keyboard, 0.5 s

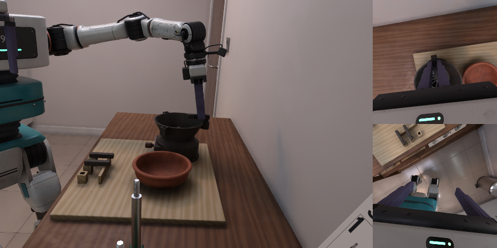R -487 138 707, 0 100 0, -56 0 -83, 128. L 67 273 901, 18 98 0, 2 0 -100, 13. Base. Camera 436, 2 32 95, 100 -7 0

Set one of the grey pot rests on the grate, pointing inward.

L> f9 s1 x13
